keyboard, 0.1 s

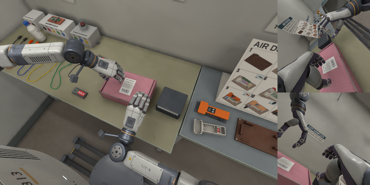R -38 567 256, 34 47 82, 18 -89 43, 60, tips 15 9 124, 21 84 126, 4 84 125, -13 85 122, -28 87 109. L -166 572 377, 3 99 14, -98 0 20, 55, tips 15 -12 125, 21 -83 126, 4 -82 126, -13 -82 122, -27 -84 109. Base. Camera 734, -6 88 47, 100 7 0

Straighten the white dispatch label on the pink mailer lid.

R> x1 L> a17 r7 w6
